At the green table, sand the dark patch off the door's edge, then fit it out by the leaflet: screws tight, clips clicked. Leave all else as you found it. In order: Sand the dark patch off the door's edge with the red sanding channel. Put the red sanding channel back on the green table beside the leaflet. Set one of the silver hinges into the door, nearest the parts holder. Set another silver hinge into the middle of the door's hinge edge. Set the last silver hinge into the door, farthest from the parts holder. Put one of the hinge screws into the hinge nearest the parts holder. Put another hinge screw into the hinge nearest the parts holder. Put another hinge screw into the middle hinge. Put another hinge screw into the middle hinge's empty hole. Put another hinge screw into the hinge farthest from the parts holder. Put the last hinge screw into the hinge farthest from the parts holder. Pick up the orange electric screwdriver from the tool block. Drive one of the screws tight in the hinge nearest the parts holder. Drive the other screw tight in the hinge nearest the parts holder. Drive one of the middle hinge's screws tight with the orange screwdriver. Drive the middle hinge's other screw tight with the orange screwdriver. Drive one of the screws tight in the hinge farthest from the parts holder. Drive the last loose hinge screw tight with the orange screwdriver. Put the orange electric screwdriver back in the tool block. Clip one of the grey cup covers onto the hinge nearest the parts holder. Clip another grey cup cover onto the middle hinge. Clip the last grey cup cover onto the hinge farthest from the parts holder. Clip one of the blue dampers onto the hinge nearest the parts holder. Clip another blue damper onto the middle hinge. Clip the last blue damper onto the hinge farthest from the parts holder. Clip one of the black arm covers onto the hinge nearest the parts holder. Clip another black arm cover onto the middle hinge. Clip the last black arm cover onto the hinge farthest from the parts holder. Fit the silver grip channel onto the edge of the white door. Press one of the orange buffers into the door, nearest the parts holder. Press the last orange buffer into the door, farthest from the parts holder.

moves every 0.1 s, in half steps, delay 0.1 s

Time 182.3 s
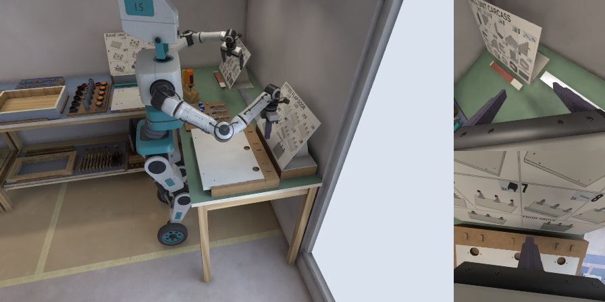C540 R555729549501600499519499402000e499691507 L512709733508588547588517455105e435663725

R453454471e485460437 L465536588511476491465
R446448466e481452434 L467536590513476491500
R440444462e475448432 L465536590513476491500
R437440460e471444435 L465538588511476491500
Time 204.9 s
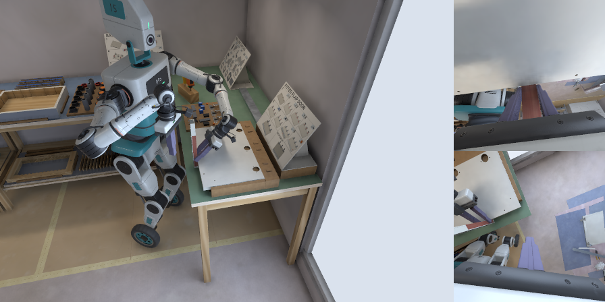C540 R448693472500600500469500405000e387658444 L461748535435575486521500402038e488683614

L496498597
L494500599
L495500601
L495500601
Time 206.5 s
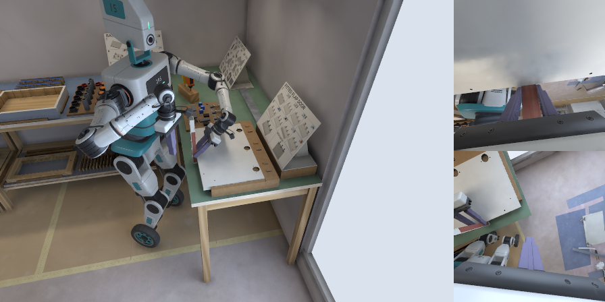C540 R448693472500600500469500405000e387658444 L462748532434574488520502402038e487684612

hold
L512500517
L504498560
L499498589
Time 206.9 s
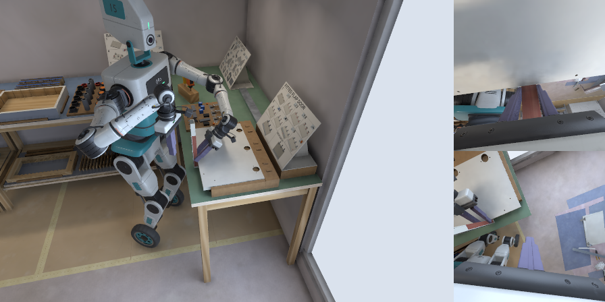C540 R448693472500600500469500405000e387658444 L462748533435575486521500402038e488684614

L496500599
L497500601
L496500599
L496500599
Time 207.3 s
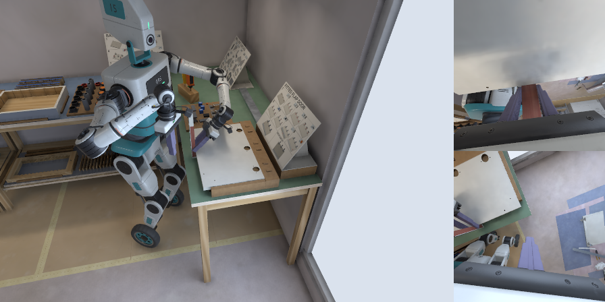C540 R448693472500600500469500405000e387658444 L457747553435575486521500402038e491683635

L496500593
L499500581
L504500558
L509502529
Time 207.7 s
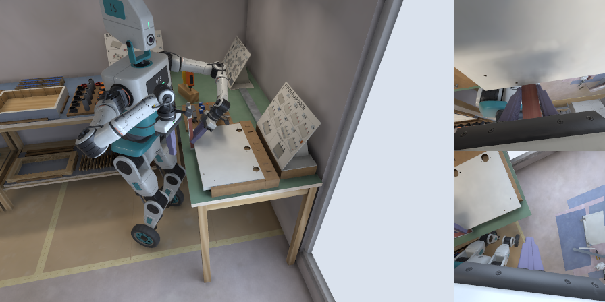C540 R448693472500600500469500405000e387658444 L454747568435574486521500402038e490682651

hold
L515502506
hold
L517502492
L523502467501500494500
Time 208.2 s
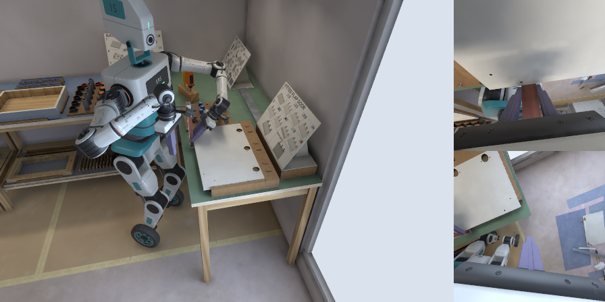C540 R448693472500600500469500405000e387658444 L453747569435574487521501402038e490682650

L529500437
L535500416
L536500408
L536500408
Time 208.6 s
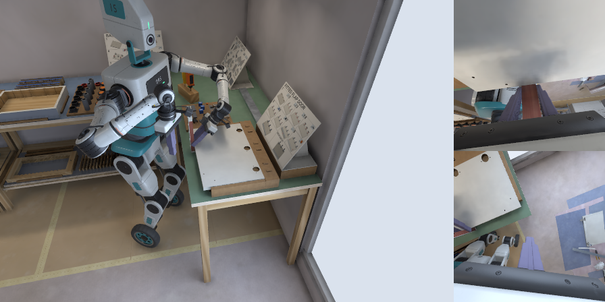C540 R448693472500600500469500405000e387658444 L457747554435575487521501402038e491683634

L534500408
L534500408
L533500414
L532500426
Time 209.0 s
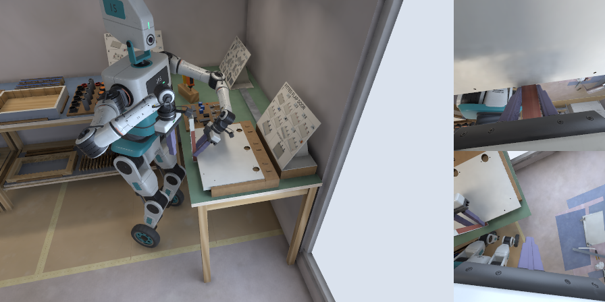C540 R448693472500600500469500405000e387658444 L461748535435575488520502402038e487684612

L524500465
L512500519
L505500562
L497500587
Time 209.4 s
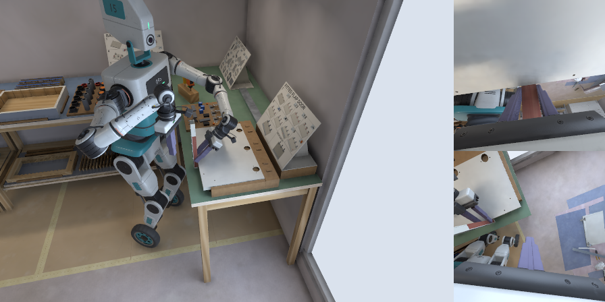C540 R448693472500600500469500405000e387658444 L462747531435575486521500402038e488684614

L496500597
L494500599
L494500599
L494500599
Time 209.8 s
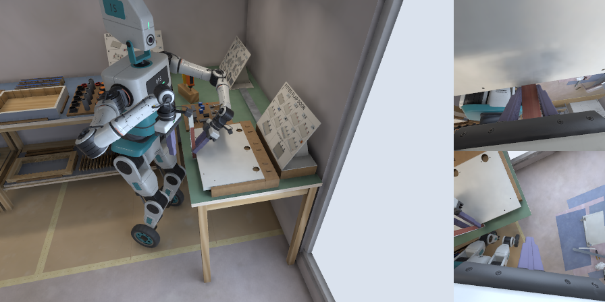C540 R448693472500600500469500405000e387658444 L458747550435575486521499402038e491683636

L496500593
L499502581
L506502542
L517502490
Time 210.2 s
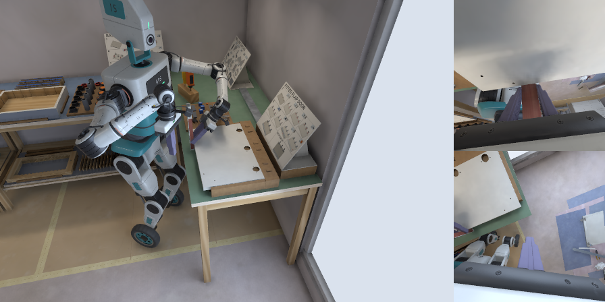C540 R448693472500600500469500405000e387658444 L454747567435575486521499402038e490682650

L527500447
L534500418
L534500408
L534500408
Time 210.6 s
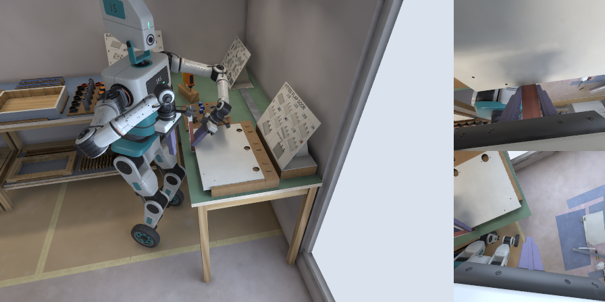C540 R448693472500600500469500405000e387658444 L457747555435575487521502402038e491684634

L535500410
L536500408
L535500414
L532500426
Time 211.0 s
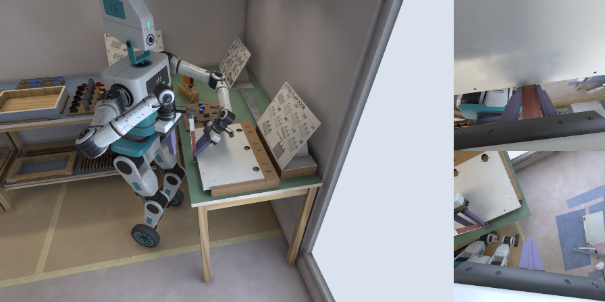C540 R448692472500600500469500405000e387658444 L461747535435575488520502402038e487684612

L524500465
L512500519
L502500560
L497500587
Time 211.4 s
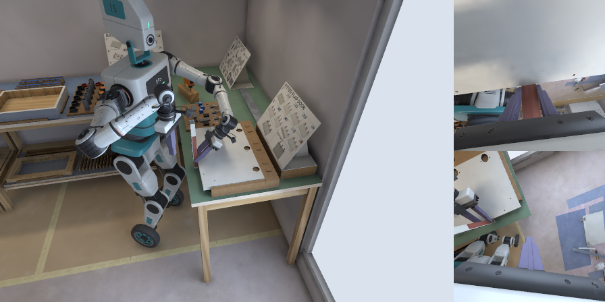C540 R448693472500600500469500405000e387658444 L462747531435575486521500402038e488684614

L496500597
L494502599
L494502599
L494500599
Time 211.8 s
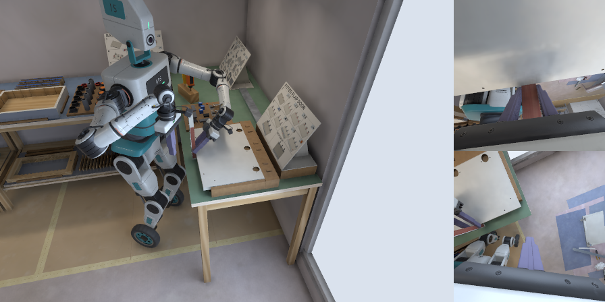C540 R448693472500600500469500405000e387658444 L458747550435575486521499402038e491684636

L496500593
L499500581
L502500558
L509502529
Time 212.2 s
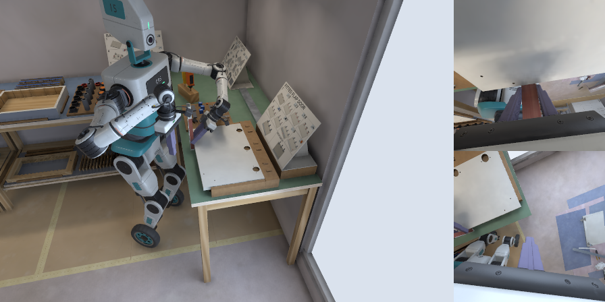C540 R448693472500600500469500405000e387658444 L454747567435575486521499402038e489683651

hold
hold
L517502492
L523502467
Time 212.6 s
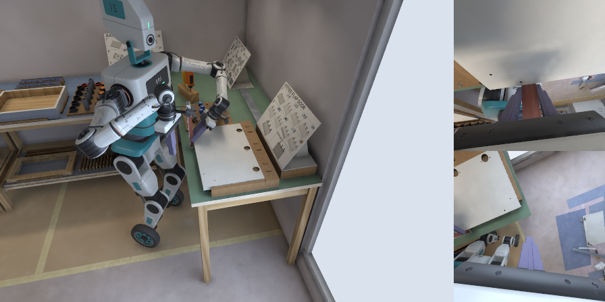C540 R448693472500600500469500405000e387658444 L453747569435575486521500402038e490683651

L529502437
L533500416
L534500408500498496500
L534500408
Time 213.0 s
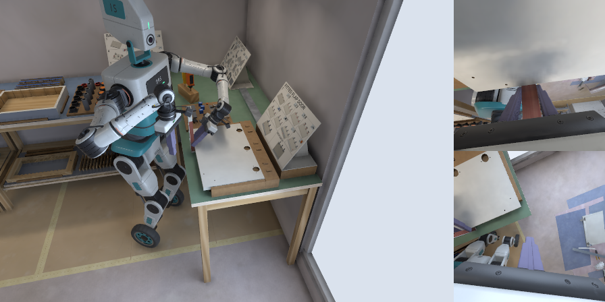C540 R448693472500600500469500405000e387658444 L457747554435575487521502402038e491684634

L534500408
L536500408
L535500414
L532502426
